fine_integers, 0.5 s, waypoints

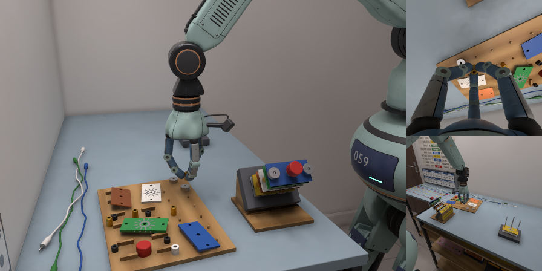R 538 -64 71, 0 0 -100, 78 63 0, 7, tips 0 -12 146, 10 5 146, -11 6 147. Base. Camera 708 654 405, -26 -91 -32, -96 28 0
53825,-6428,7060,13576,28325,68,749,0,-1207,14593,986,550,14647,-1052,551,14671,0,0,0

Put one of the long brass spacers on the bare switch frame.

48172,-24844,12437,12908,28515,49,0,0,-828,14410,410,317,14364,-437,234,14345,-25,0,6
